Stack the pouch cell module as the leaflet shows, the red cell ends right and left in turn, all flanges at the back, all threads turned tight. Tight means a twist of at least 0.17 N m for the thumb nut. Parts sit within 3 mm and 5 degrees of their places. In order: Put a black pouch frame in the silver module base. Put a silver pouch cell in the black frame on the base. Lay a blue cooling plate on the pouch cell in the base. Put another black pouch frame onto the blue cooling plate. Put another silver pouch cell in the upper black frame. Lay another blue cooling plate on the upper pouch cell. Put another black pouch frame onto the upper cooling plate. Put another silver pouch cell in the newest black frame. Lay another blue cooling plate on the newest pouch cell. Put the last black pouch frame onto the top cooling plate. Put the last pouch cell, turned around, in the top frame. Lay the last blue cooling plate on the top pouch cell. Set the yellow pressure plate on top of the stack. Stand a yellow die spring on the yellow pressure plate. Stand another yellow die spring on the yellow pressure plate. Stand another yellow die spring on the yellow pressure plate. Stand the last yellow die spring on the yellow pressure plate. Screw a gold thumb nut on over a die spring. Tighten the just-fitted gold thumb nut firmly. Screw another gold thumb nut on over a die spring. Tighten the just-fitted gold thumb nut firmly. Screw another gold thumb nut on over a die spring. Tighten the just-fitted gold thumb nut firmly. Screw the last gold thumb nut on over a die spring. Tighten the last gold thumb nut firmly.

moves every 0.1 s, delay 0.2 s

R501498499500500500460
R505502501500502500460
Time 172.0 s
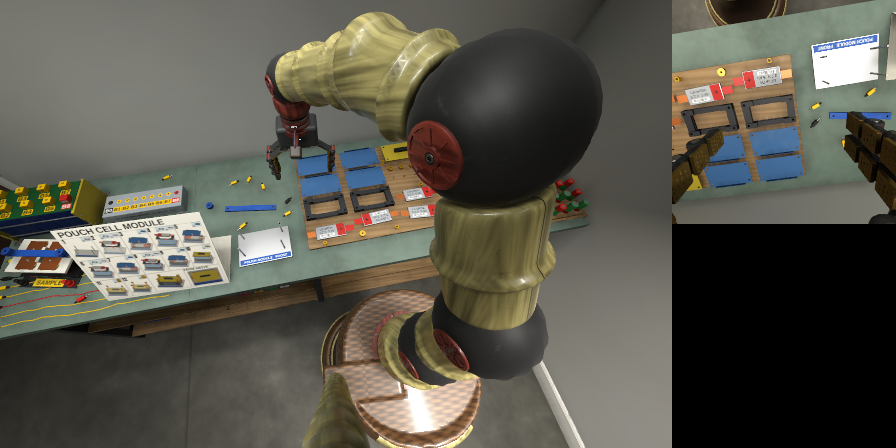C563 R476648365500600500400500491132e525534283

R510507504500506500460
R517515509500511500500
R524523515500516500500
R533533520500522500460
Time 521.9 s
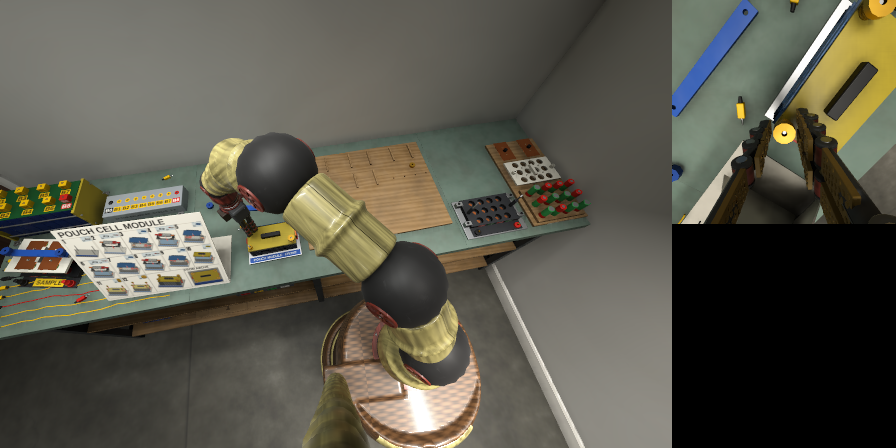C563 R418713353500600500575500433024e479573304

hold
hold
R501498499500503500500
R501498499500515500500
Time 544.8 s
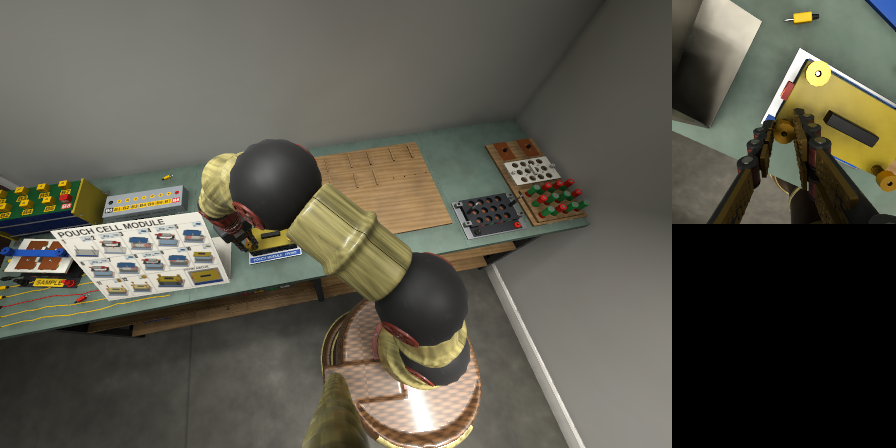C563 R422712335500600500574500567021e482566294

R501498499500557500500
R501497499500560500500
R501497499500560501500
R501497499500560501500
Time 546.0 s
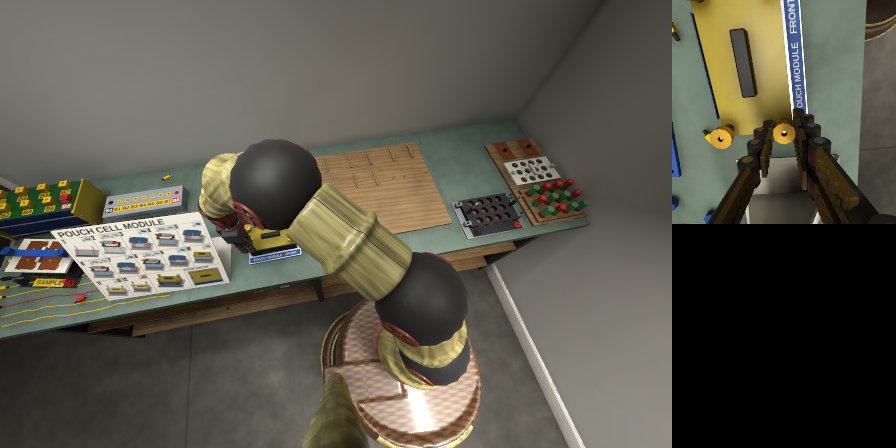C563 R421713335500600500492500400021e481567295

R500498499500560501500
R500498499500560501500
R500498499500560501500
R500498499500560500500
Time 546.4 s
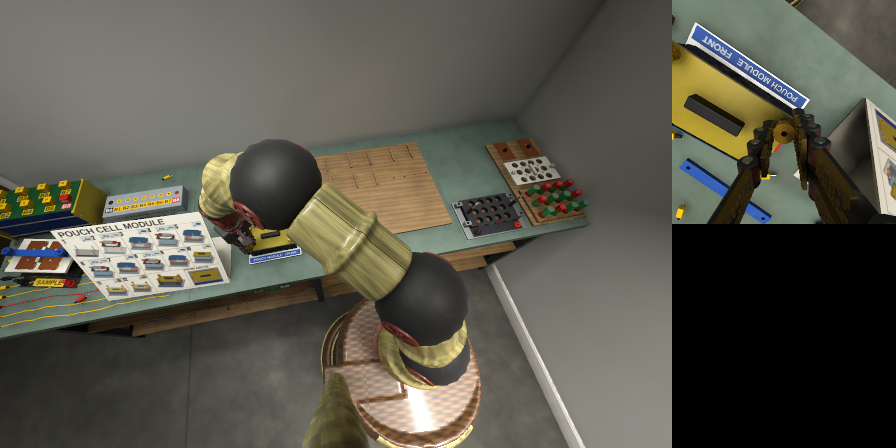C563 R422713335500600500419500442021e481567295

R500498499500560500500
R500498500500560501500
R500498500500560501500
R501498500500560500500
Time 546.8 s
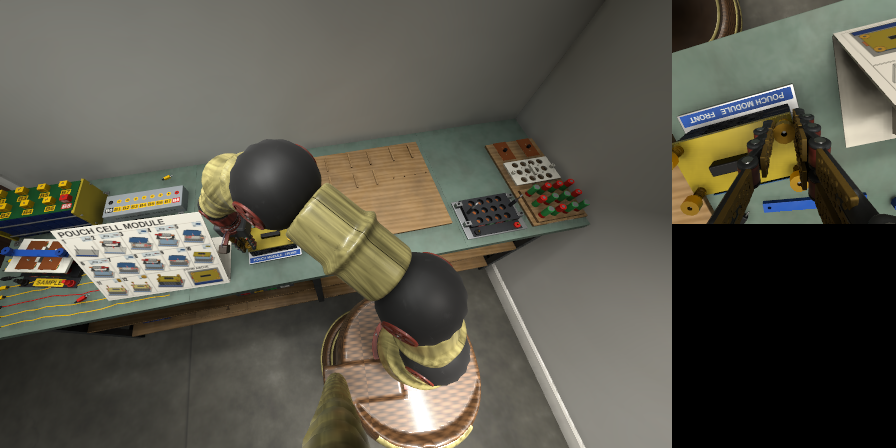C563 R421713335500600500403500524021e481567295

R501498500500560500500
R501497499500556500510
R501497499500536500500
R501497499500514500500
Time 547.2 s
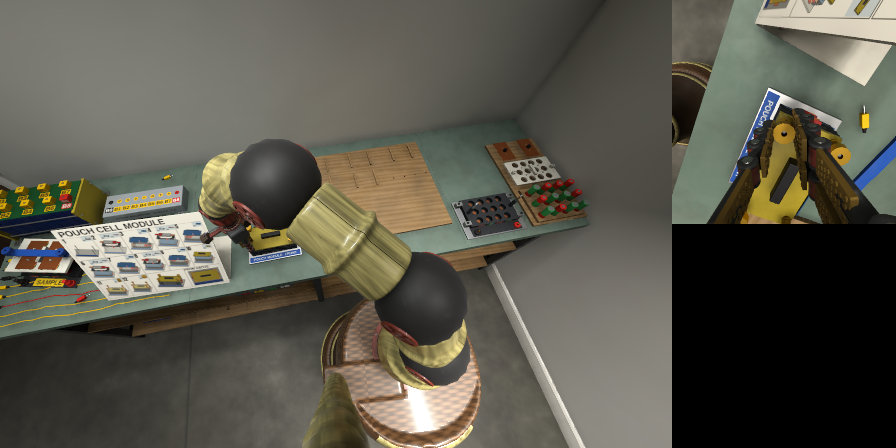C563 R421713335500600500455500589021e481567295

hold
hold
hold
R501499499500496500500
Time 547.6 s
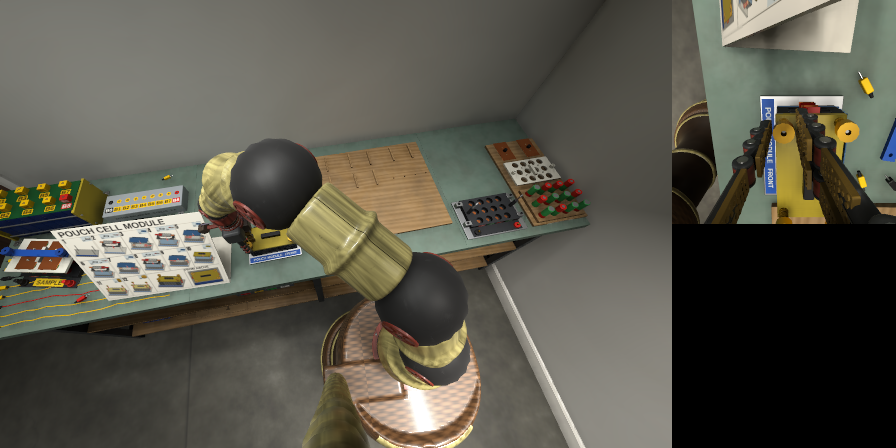C563 R421712335500600500476500597032e481566295

R501499499501476500500
R501498499501454500500
R501498499500443500500
R501498499500440500500
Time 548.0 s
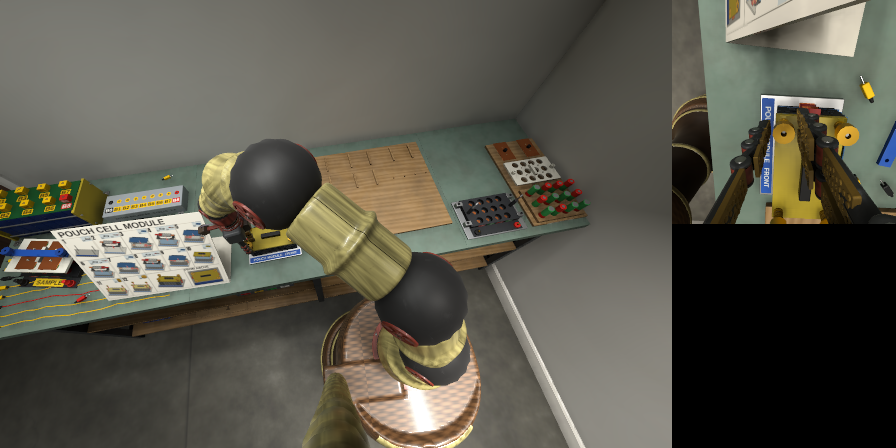C563 R421713335500600500454500589032e481566294

R502499500500440500500
R502498499500440500500
R501498499500440500500
R501498499500440500500
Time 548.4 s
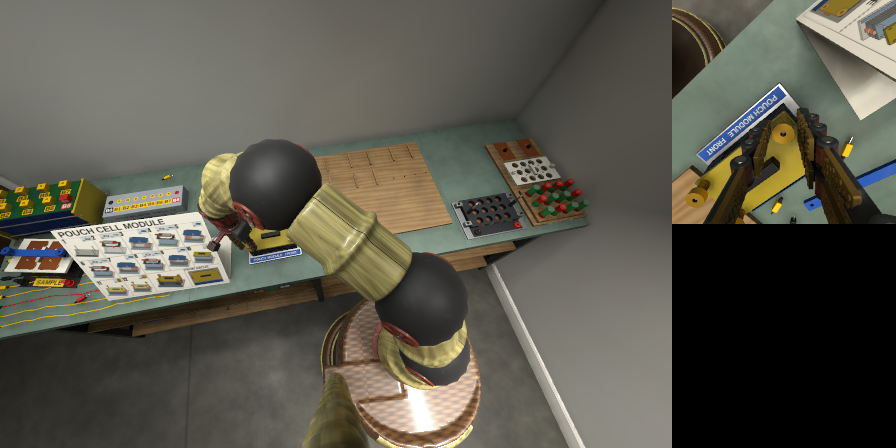C563 R422713335500600500403500523032e481566295

R501498499500440500500
R501498499500440500500
R501498499500440500500
R501498500500441500500
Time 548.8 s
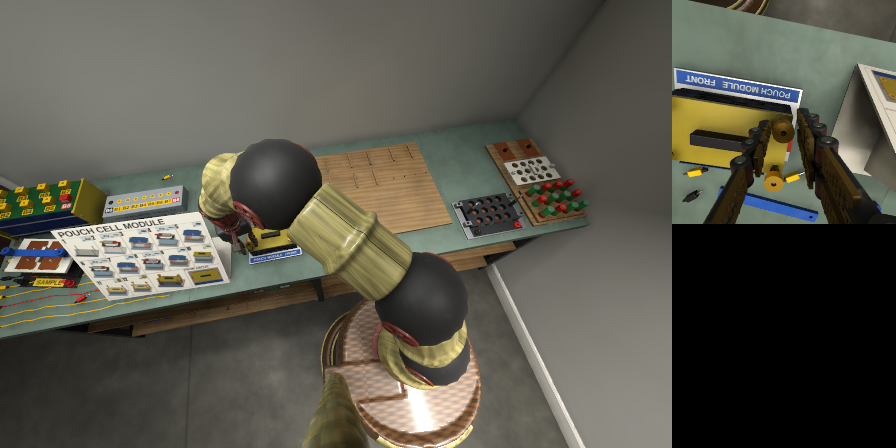C563 R421712335500600500419500441032e481566295

R501498500500441500500
R501498499500440500500
R501498499500440500500
R501498499500440500500
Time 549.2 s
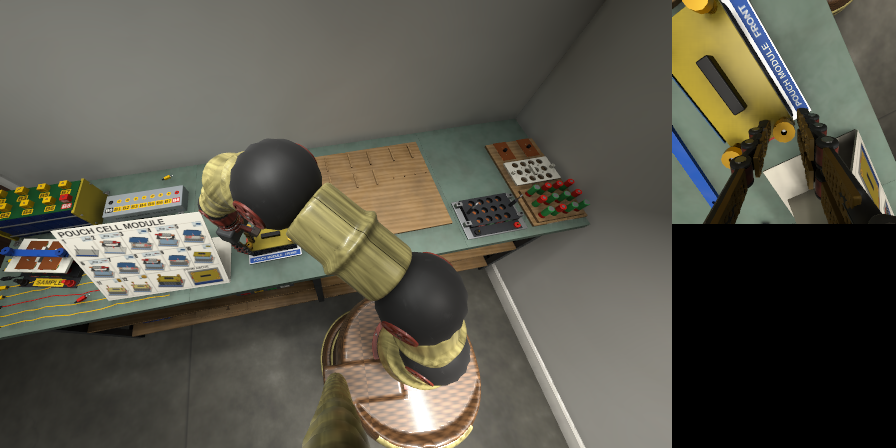C563 R421712335500600500492500400032e481566295

R501498499501440501500
R501498499501440501500
R502498499500440500500
R501498499500440500500
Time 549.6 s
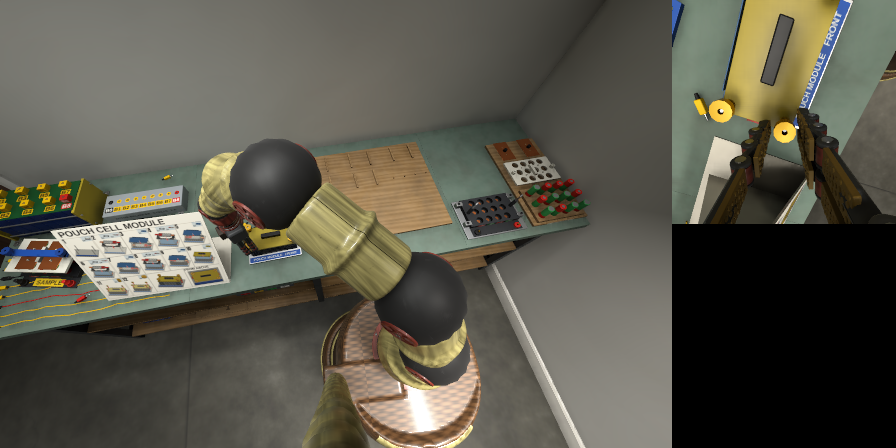C563 R421712335500600500571500430032e482566295

R501499499500440500500
R501499499500440500500
R501498499500440500500
R501497499501444500500
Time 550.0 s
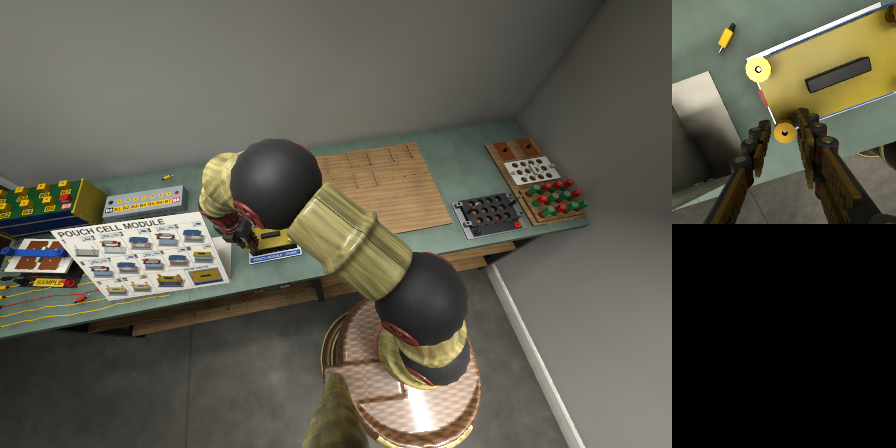C563 R421713335500600500600500509032e481567295

R501498499501464501500
hold
R502498499500498500500
hold
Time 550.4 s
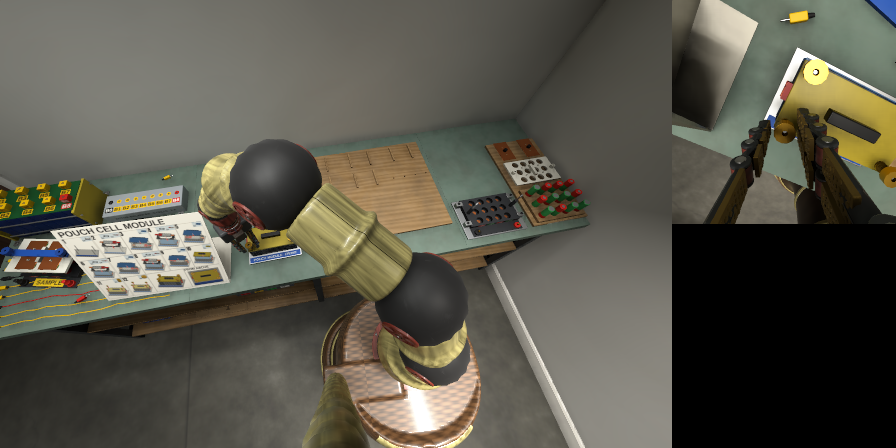C563 R421713335500600500574500567032e481566295

hold
R501498499500501500485
hold
hold
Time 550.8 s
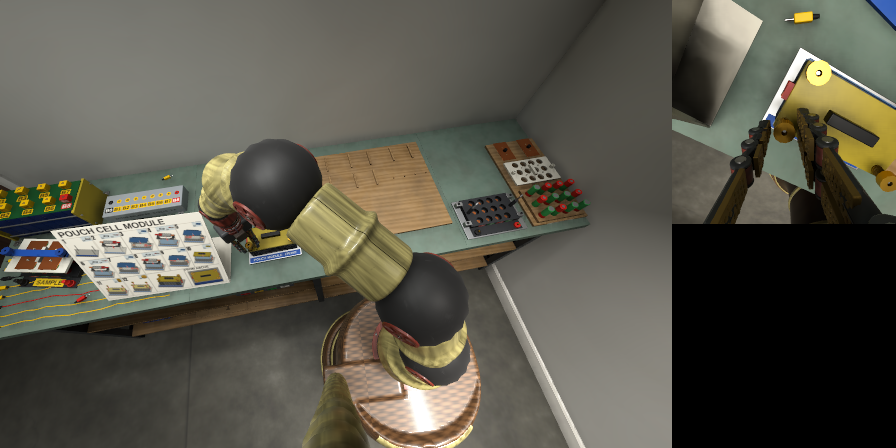C563 R422712335500600500574500567032e481566295

hold
hold
hold
hold
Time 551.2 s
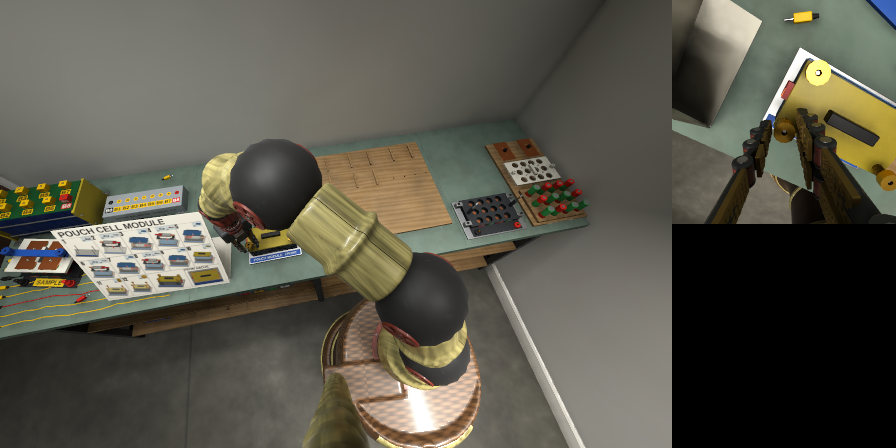C563 R422712335500600500574500567023e481566295

hold
R501499500500500500492
hold
R501498500500504500504
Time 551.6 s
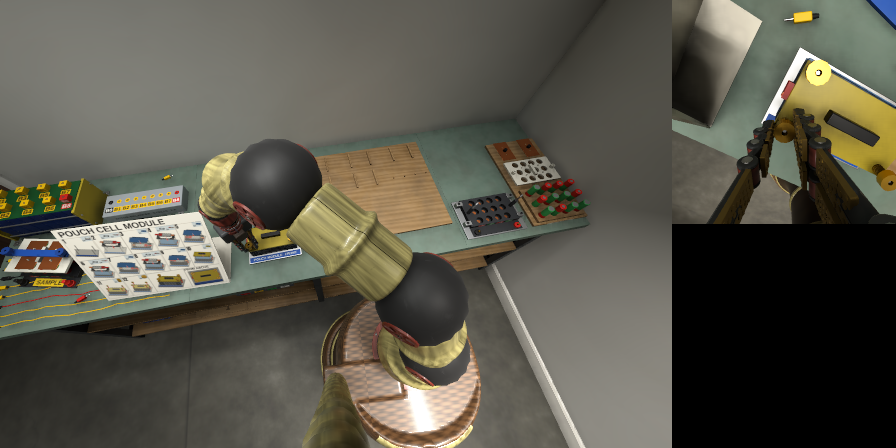C563 R421712335500600500574500567022e481566295

R501499500500524500500
R501499500500545500500
R501499499500557500500
R501499499500560500500
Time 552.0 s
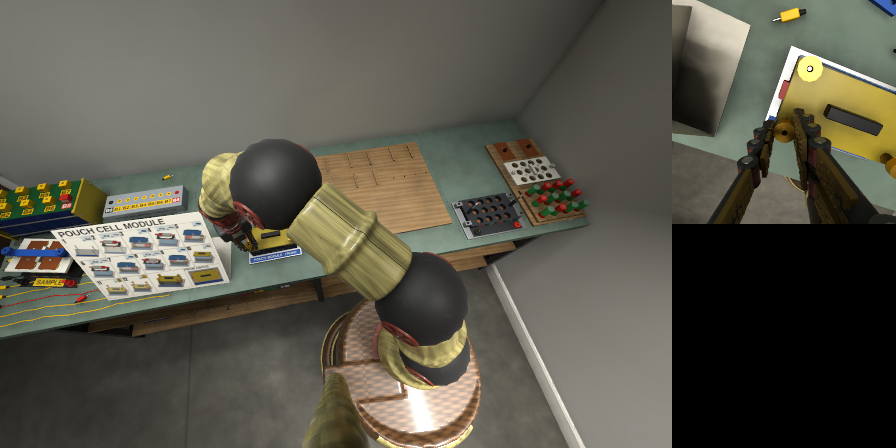C563 R421712336500600500592500540021e481567295

R501499499500561500500
R501499499500560500500
R501499499500560500500
R501499499500560500500
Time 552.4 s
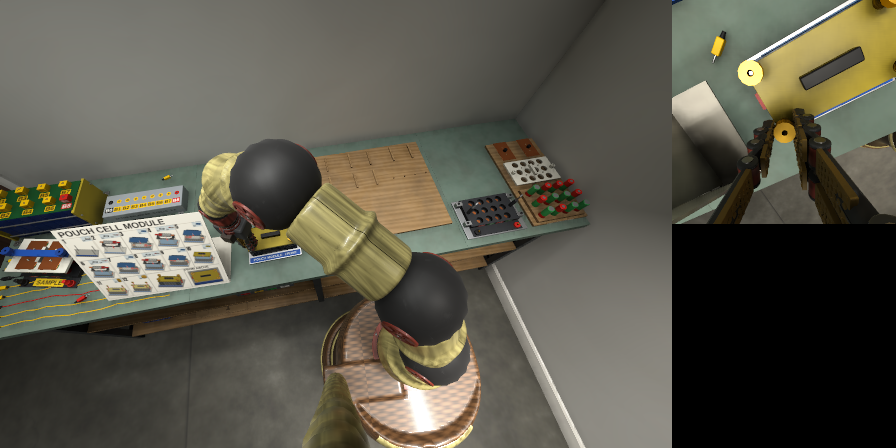C563 R421712335500600500590500456021e481567295

R501499499500560500500
R501499499500560500500
R501499499500560500500
R501499498500560500500
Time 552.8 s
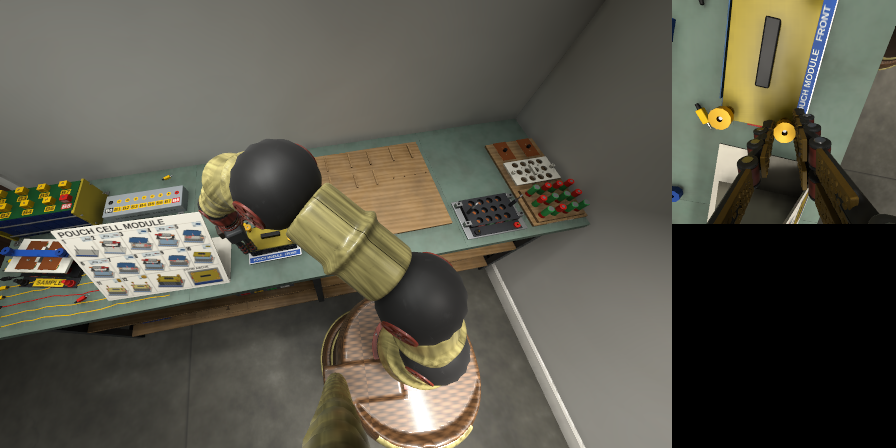C563 R421712336500600500524500403021e481567295

R501499498500560500500
R501499498500560500500
R500499498500560500500
R500499498500560500500
